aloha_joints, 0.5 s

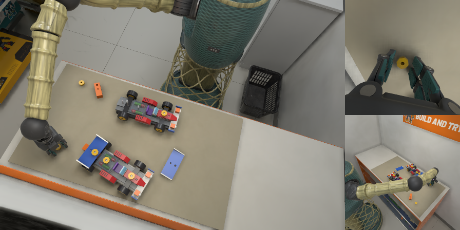R joints 122 47 29 76 -57 -64 -49, 838 -551 34, 0 -1 -100, -85 53 0, 44. Torso joints 603. Base. Camera 1020 -96 1083, -42 -1 -91, -26 96 11
[2.136, 0.813, 0.501, 1.322, -0.997, -1.112, -0.854, 0.39, 0.603, 0.000, 0.000, 0.000]

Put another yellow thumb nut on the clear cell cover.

[2.131, 0.813, 0.500, 1.320, -0.996, -1.107, -0.857, 0.03, 0.603, 0.000, 0.000, 0.000]
